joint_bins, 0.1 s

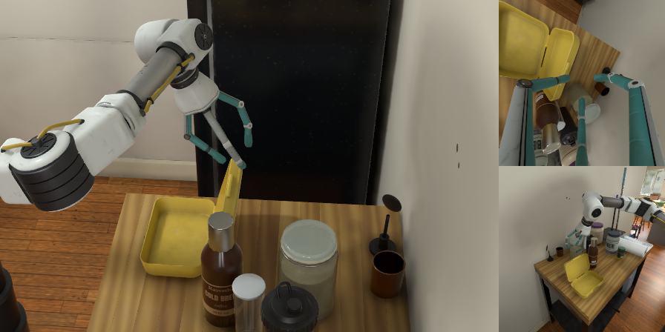R joints 110 25 -92 91 -96 84 -105, 613 8 258, 45 3 -89, 88 -15 44, 57, tips 0 -34 199, 30 17 199, -31 18 199. Torso joints 418. Base. Camera 727 -1244 1288, -5 76 -64, 100 7 0

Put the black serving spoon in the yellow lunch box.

126 127 127 127 118 123 141 53 128 128 128 129 129 128 127 129 128 128 128 128 128
